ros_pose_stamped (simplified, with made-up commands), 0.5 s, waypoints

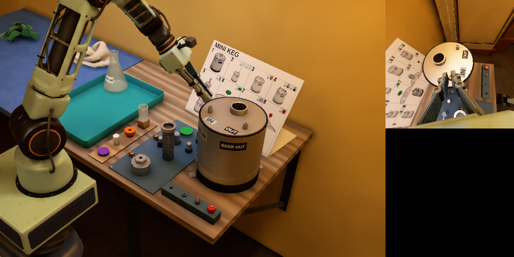R 542 -118 1080, 27 -59 -76, -91 -41 0, 10. Base. Camera -428 -765 1813, 65 46 -60, 60 -79 5
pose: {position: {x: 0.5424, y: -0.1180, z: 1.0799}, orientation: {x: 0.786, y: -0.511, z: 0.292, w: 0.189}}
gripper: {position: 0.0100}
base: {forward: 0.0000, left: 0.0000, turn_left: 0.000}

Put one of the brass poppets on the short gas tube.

pose: {position: {x: 0.5481, y: -0.1330, z: 1.0670}, orientation: {x: 0.784, y: -0.511, z: 0.297, w: 0.188}}
gripper: {position: 0.0000}
base: {forward: 0.0000, left: -0.0001, turn_left: 0.000}
